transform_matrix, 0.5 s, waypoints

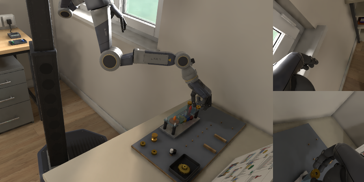R 488 -505 90, 0 0 -100, 67 -74 0, 18, tips 15 30 124, 23 63 125, 6 63 125, -10 40 64, -21 39 58. L 314 177 253, -16 6 -98, -93 34 17, 96, tips 15 12 123, 21 -106 124, 4 -106 125, -13 -107 122, -28 -104 102. Base. Camera -163 -1141 671, 39 76 -53, 91 -41 8
right matrix: 0.740 0.673 -0.002 0.488 0.673 -0.740 -0.002 -0.505 -0.003 -0.001 -1.000 0.090; gripper: 0.018; thumb: 0.015 0.030 0.124; index: 0.023 0.063 0.125; middle: 0.006 0.063 0.125; ring: -0.010 0.040 0.064; little: -0.021 0.039 0.058
left matrix: -0.343 -0.925 -0.164 0.314 -0.939 0.338 0.059 0.177 0.001 0.174 -0.985 0.253; gripper: 0.096; thumb: 0.015 0.012 0.123; index: 0.021 -0.106 0.124; middle: 0.004 -0.106 0.125; ring: -0.013 -0.107 0.122; little: -0.028 -0.104 0.102
base: 0.000 0.000 0.000

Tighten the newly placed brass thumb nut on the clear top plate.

right matrix: 0.990 0.142 -0.005 0.488 0.142 -0.990 0.004 -0.506 -0.004 -0.004 -1.000 0.092; gripper: 0.000; thumb: 0.016 0.044 0.120; index: 0.023 0.058 0.124; middle: 0.006 0.057 0.123; ring: -0.010 0.040 0.059; little: -0.021 0.040 0.054
left matrix: -0.343 -0.925 -0.164 0.315 -0.939 0.338 0.059 0.178 0.001 0.174 -0.985 0.253
